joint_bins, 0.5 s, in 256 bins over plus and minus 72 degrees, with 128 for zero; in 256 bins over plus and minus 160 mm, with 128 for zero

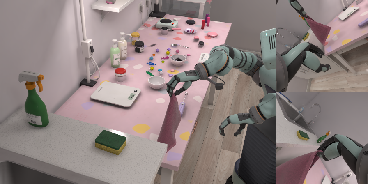R joints 149 24 -82 42 80 -91 88, 797 12 276, 48 -14 -87, 85 -15 50, 0, tips 12 33 103, 17 46 104, 4 45 104. L joints 100 72 -30 112 108 -98 69, 622 152 142, 12 -15 -98, -89 42 -17, 36, tips 13 -15 104, 17 -64 105, 3 -64 105. Torso joints 16. Camera 1295 818 917, -34 -76 -56, -92 40 1

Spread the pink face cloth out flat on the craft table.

129 125 124 128 125 119 133 0 128 128 128 128 128 128 128 128 128 128 128 128 128 128 128 128 115 128 128 128 128 128 128 128 128 128 128
